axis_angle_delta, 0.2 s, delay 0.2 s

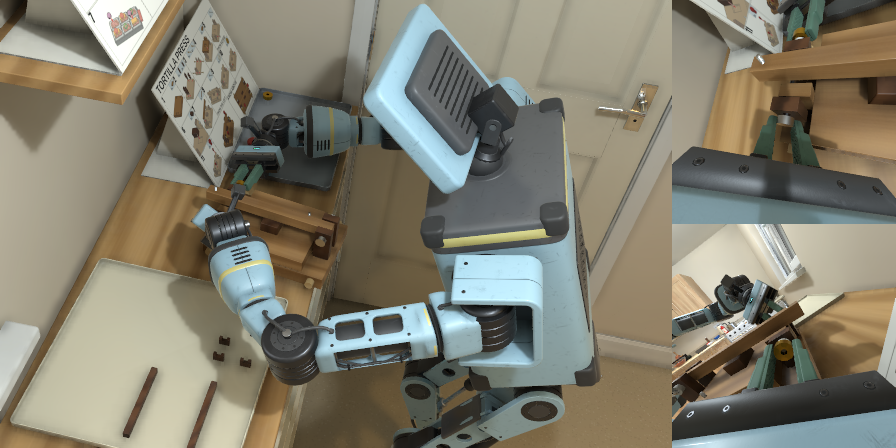R 590 -190 75, 16 99 -1, 93 -15 -34, 25. L 614 -42 73, 30 -66 -69, -86 12 -50, 21. Base. Camera 266 1184 1380, 5 -71 -71, -98 -17 10

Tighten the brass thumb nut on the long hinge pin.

right position: 0.0 -0.1 0.0; rotation: -0.20 -0.98 -0.03 1.9; gripper: 4.0
left position: -0.1 0.1 -0.2; rotation: 0.02 0.98 -0.18 1.4; gripper: 3.6
base: 0.0 0.0 0.0
